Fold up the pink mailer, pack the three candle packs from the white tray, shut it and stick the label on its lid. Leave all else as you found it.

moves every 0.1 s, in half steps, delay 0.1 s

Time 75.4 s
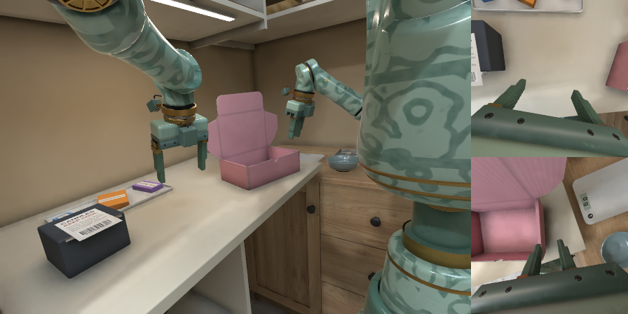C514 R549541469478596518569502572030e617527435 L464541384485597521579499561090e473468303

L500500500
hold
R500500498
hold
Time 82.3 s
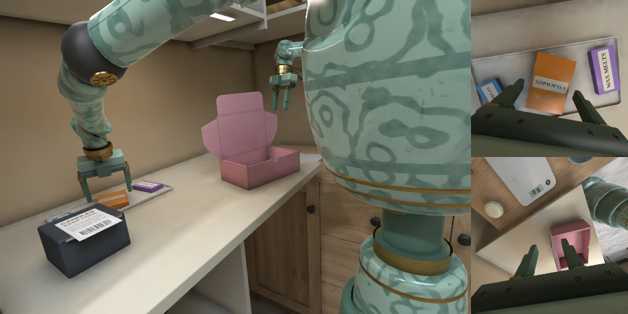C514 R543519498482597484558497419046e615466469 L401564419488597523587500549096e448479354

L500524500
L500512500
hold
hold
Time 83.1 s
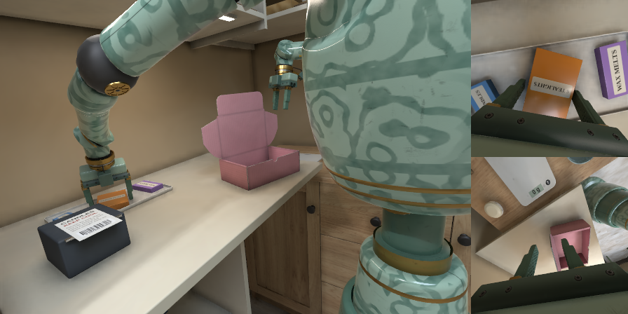C514 R543519498482597484558497419046e615466469 L401569418488597523587500549088e450483358

L502498500500500500496
hold
L500498498500500500496
hold
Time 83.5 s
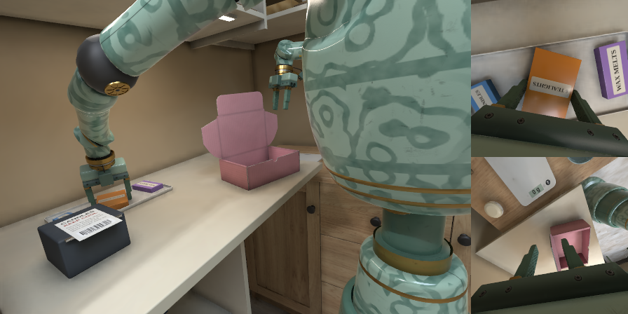C514 R543519498482597484558497419046e615466469 L401569419488597523587500549082e450483358

L500500500500500500496
hold
hold
L502500498500500500506
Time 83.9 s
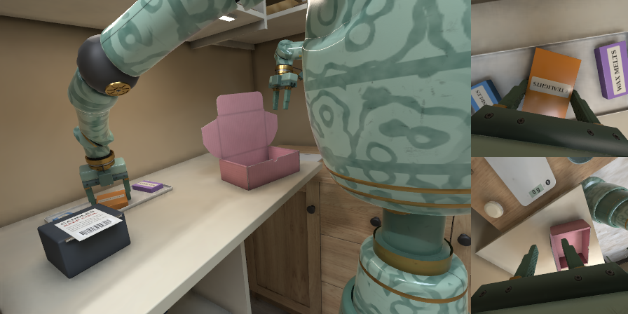C514 R543519498482597484558497419046e615466469 L401569419488597523587500549081e450483358

hold
hold
L500480500
L500462500
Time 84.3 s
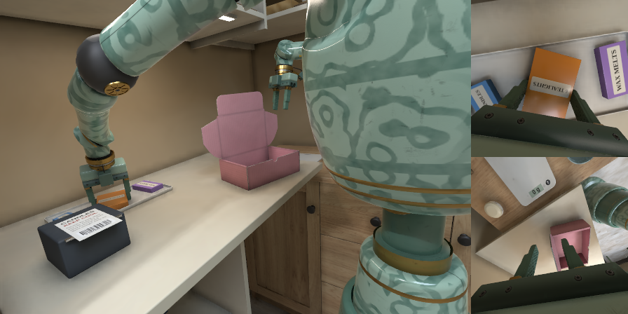C514 R543519498482597484558497419046e615466469 L401568418488597523587500549081e450483358

L504456498
L512458497e483468473
L538460492e480462459
L567464487
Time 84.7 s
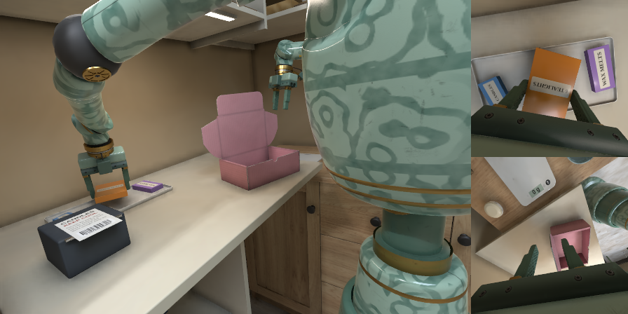C514 R543519498482597484558497419046e615466469 L403559418487597523587500549081e447477352

L597468483500498500500
L621468482
L637470483498498498500
L648474486498498496500
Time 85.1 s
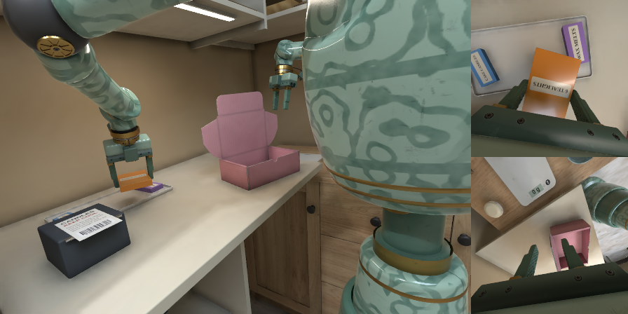C514 R543519498482597484558497419046e614465469 L430551415486596522587501550081e443469337

L652478496500496498500
L650480504
L639482517498498498500
L624486532498496498500e508514574
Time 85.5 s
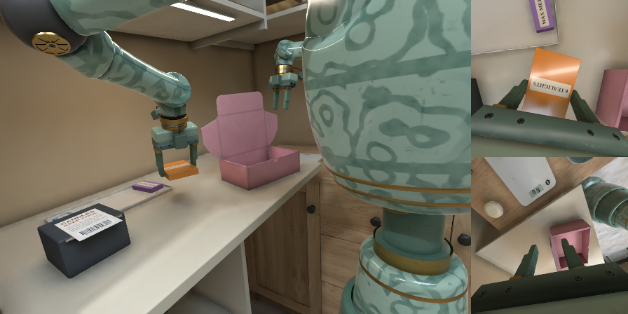C514 R543519498482597484558497419046e614465469 L458547415486596522585500552081e443469338

L613490548500494498500e515514593
L603492559500496500500
L601494563500496500500
L599496565500494500500
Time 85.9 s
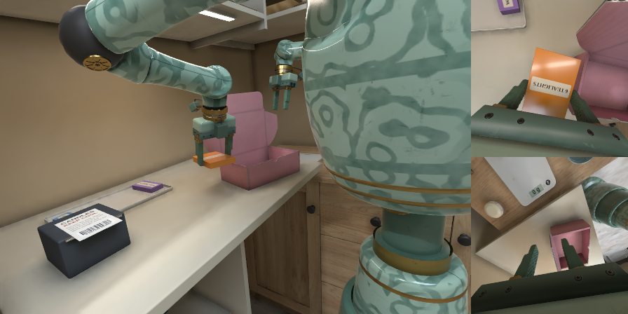C514 R543519498482597484558497419046e615466469 L482545427486597521583500555081e447472357

L593498565
L585502564
L573504558502498500500
L559504549
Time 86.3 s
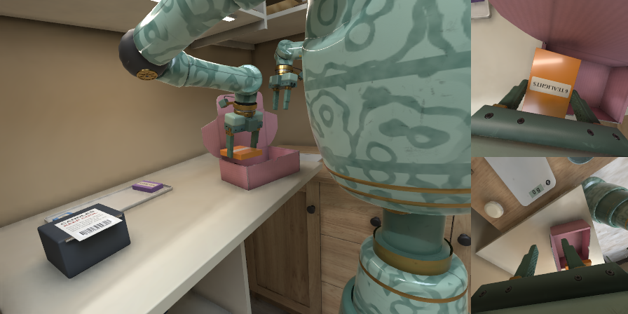C514 R543519498482597484558497419046e614465469 L502546441485597520582501557081e458476380

L531502528
hold
L500500498
hold
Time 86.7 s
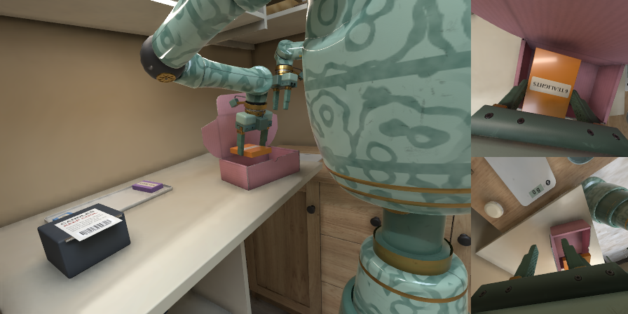C514 R543519498482597484558497419046e615465469 L508546447485597521581500558081e465477387

L500504498
L500530500
L500560500
L500576500
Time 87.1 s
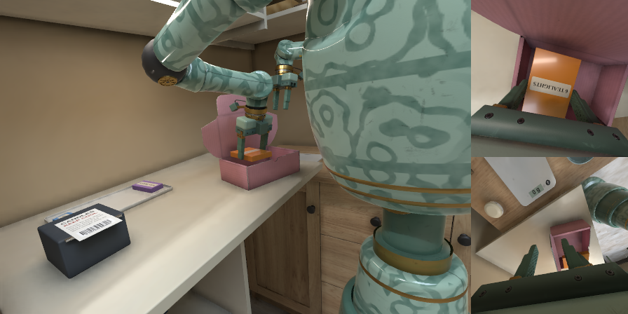C514 R543519498482597484558497419046e615465469 L508552447485597521581500558081e465479387

L500576498
L502556498
L500536500
L500522500
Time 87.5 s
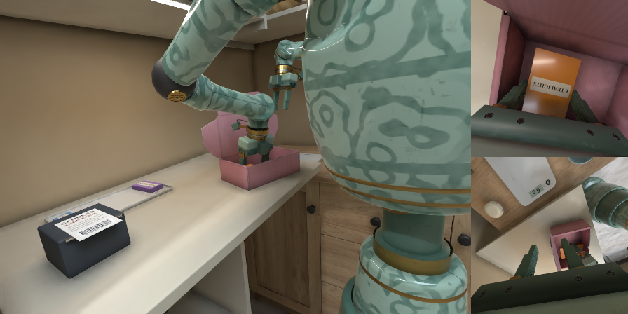C514 R543519498482597484558497419046e615465469 L508567447485597521581500558081e470489386

L502514498
hold
L500500500
hold
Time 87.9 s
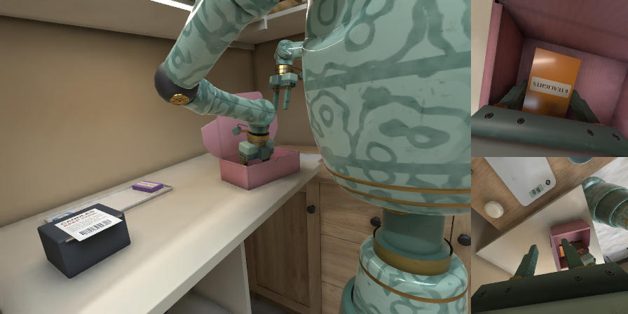C514 R543519498482597484558497419046e615465469 L508569447485597521582500558081e470490386

hold
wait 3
L502498500
hold
hold
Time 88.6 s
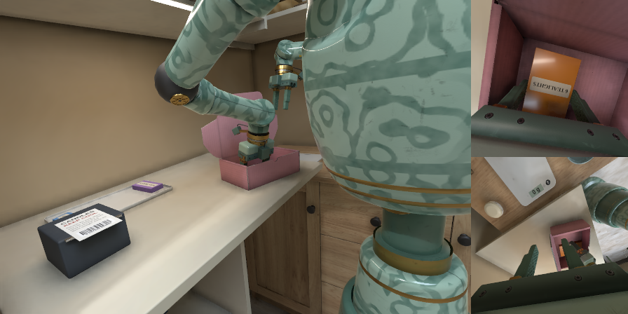C514 R543519498482597484558497419046e615466469 L508569447485597521582500558081e470490386

hold
L500498498500500500511
hold
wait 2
L500478500
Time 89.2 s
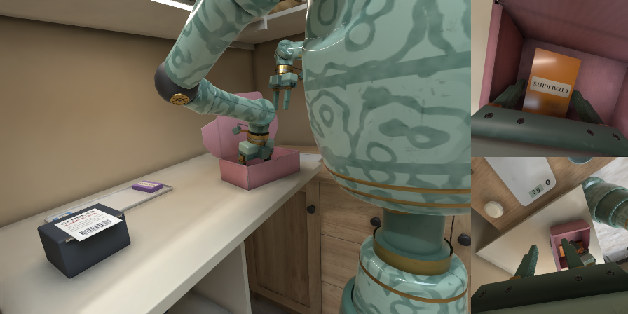C514 R543519498482597484558497419046e615466469 L508569447485597521582500558092e470490386

L500440500
L500412498
L500400498
L483416487500496500497
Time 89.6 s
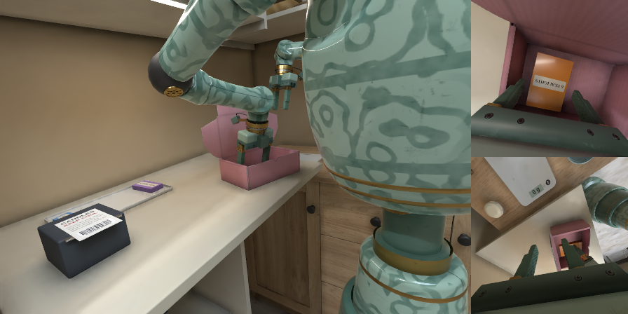C514 R543519498482597484558497419046e615466469 L508557447485597521582500558092e467484386

L454452466500492500500
L421478446500486502496
L394488423500480502500
L381492414502478502496
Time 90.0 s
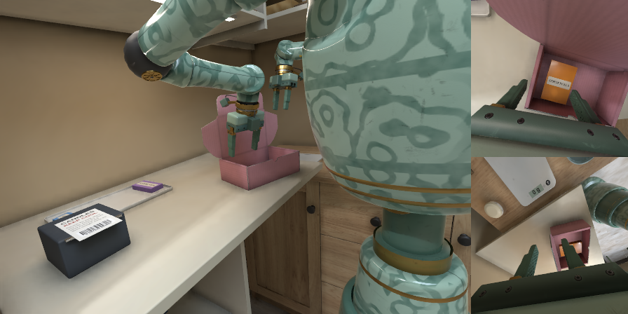C514 R543519498482597484558497419046e615466469 L498545440483596521578500563085e458476379

L384496416502480502500
L394498433500482502496
L408500461500486502500
L410504493500488502496
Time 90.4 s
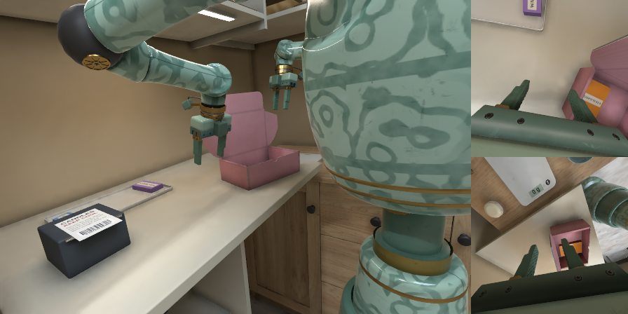C514 R543519498482597484558497419046e615466469 L473544422479596520567500574077e446472355

L397510521500488500500
L386512546500490500496
L379512564500492500500
L382512572500492502496
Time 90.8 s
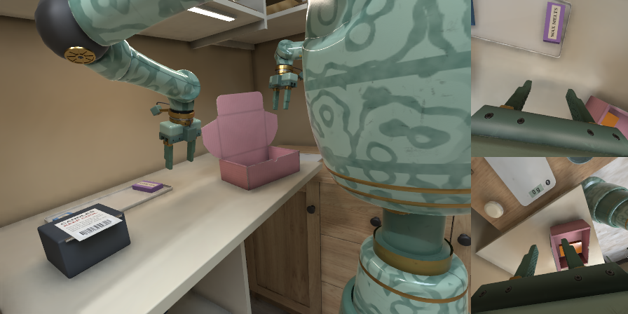C514 R543519498482597484558497419046e615466469 L451546426477596518561500579069e445471350

L388512574500492502500
L403510567502494502500
L425508554502496502500
L452504537
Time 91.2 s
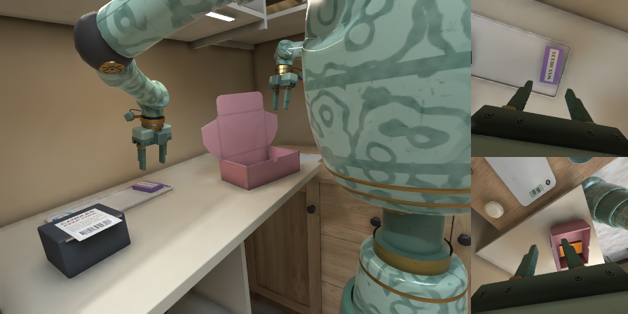C514 R543519498482597484558497419046e615465469 L424549442477596516556500583065e451475368

L481500517502498502500
hold
hold
hold
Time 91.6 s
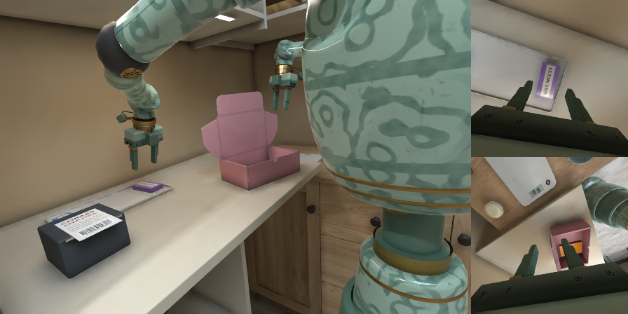C514 R543519498482597484558497419046e615465469 L419549445476596516555500584065e452475371

hold
L500540498e511512511
L500576496
L500574498
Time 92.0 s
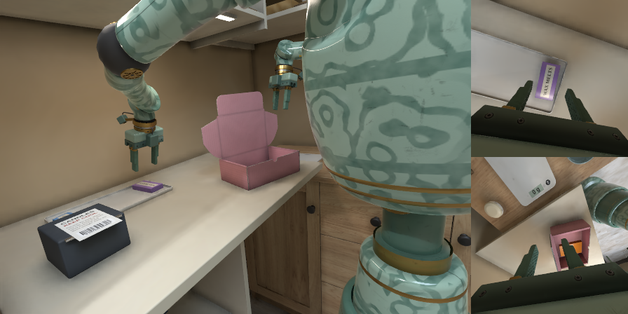C514 R543519498482597484558497419046e615465469 L419553445476596516555500584065e453476372

L500554500
L500538500
L500526500
L500512500
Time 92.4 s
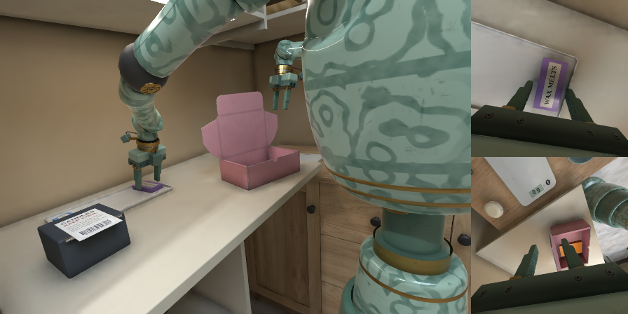C514 R543519498482597484558497419046e615465469 L419566445476596516555500583065e459483376

hold
hold
L500504500500500500496
hold
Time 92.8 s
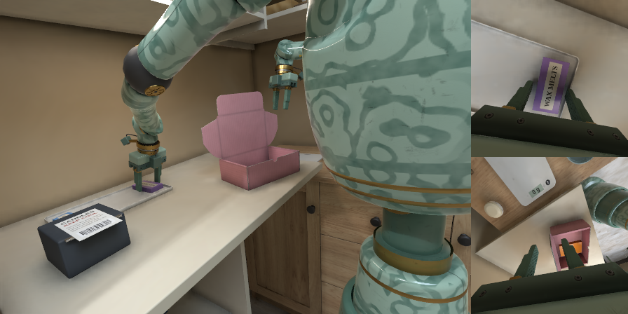C514 R543519498482597484558497419046e614465469 L419568445476596516555500583065e460484377

hold
hold
hold
L500502498498500502496
